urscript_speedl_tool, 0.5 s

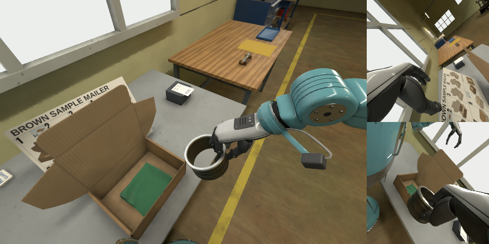R 106 353 205, 0 100 0, -96 0 27, 0, tips 14 38 124, 21 51 125, 5 55 125. L -436 202 257, 9 94 33, -24 34 -91, 60, tips 15 -9 125, 21 -84 125, 4 -84 125. Base. Head 0 48. Camera 1466, 0 74 67, 100 0 0

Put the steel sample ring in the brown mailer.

speedl(in_tool([0.000, 0.000, 0.000, 0.00, 0.00, 0.00]), a=5) # right
rq_move(255) # right
set_thumb([0.000, 0.000, 0.000]) # right
set_index([0.000, 0.000, 0.000]) # right
set_middle([0.000, 0.000, 0.000]) # right
speedl(in_tool([0.000, 0.000, 0.000, 0.00, 0.00, 0.00]), a=5) # left
rq_move(95) # left
set_thumb([0.000, 0.000, 0.000]) # left
set_index([0.000, 0.000, 0.000]) # left
set_middle([0.000, 0.000, 0.000]) # left
set_base([-0.008, 0.027, -0.082])
set_head([0.00, 0.00])
